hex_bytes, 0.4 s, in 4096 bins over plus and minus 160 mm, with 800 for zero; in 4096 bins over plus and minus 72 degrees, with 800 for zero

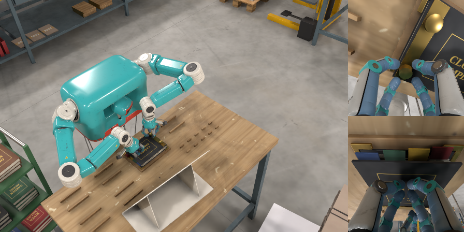R -247 1437 1184, 30 91 28, -6 -28 96, 9, tips 0 -11 123, 12 0 123, 0 11 123, -12 0 123. L -185 1431 1302, 0 100 1, 44 1 -90, 31, tips 0 22 123, 22 0 123, 0 -22 123, -22 0 124. Base. Camera 1494, -3 71 71, 100 4 0

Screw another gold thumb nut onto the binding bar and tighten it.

800800800800800800E1B8008008008008008008008008008008008007FC7FE8147F47FC2AEC29800800800800800800800800800800800800800800800
